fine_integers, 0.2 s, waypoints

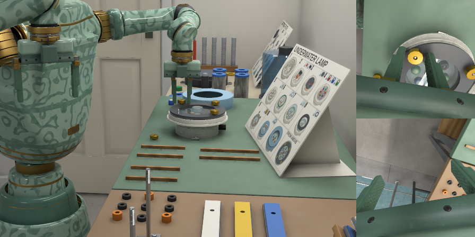R 358 -371 1038, -1 0 -100, 67 75 -1, 110. L 444 179 909, 0 -1 -100, 92 40 0, 34. Base. Camera 1089 -1316 1319, -39 88 -28, 91 40 0
35759,-37119,103751,-11167,-29292,94,11000,44396,17888,90900,17171,26246,-91,3353,0,0,0

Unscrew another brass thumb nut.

35777,-37126,103736,-11166,-29291,98,11000,44379,17884,90815,23490,20794,-57,3353,-4,1,2
